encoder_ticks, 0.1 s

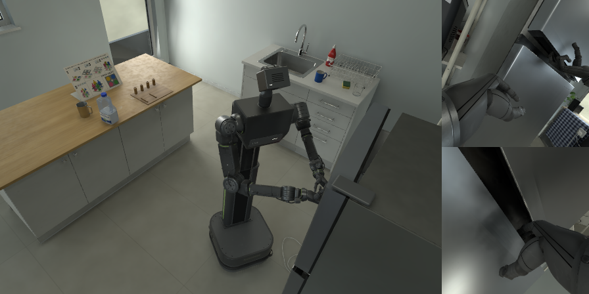R joints 22 3 -43 95 66 -17 124, 518 158 1231, 28 67 69, 49 52 -70, 60, tips 13 3 105, 20 75 105, 5 75 105, -9 34 56, -18 33 50. L joints -42 32 3 112 -8 20 108, 357 244 1036, 52 -83 -21, -85 -49 -17, 5, tips 13 -27 105, 13 -53 106, 6 -37 63, -9 -34 56, -18 -32 50. Torso joints 926. Base. Camera 1156 -664 2287, -70 28 -66, 34 94 4
2303,2078,1558,3124,2801,1858,3459,60,13,3,105,20,75,105,5,75,105,-9,34,56,-18,33,50,1575,2415,2086,3326,1952,2279,3278,5,13,-27,105,13,-53,106,6,-37,63,-9,-34,56,-18,-32,50,926,0,0,2048

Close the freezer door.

2328,2055,1558,3076,2808,1867,3452,60,13,3,105,20,76,105,5,75,105,-8,34,55,-18,33,50,1578,2424,2074,3272,2010,2358,3339,5,13,-28,104,13,-53,106,6,-37,63,-9,-34,55,-18,-33,50,926,0,0,2048
